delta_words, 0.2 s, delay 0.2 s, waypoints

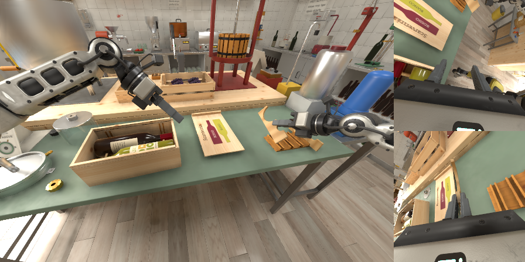R 317 302 421, -43 51 74, 86 47 17, 7. L -61 208 326, 69 72 -7, 33 -39 -86, 58. Base. Camera 449, 0 63 78, 100 0 0

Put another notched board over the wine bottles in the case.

R left 84 up 45 near 27 tipaway 8 cw 2 tipleft 30 close 7 L right 13 up 19 tipnear 6 ccw 21 tipright 18 close 27 B500500500
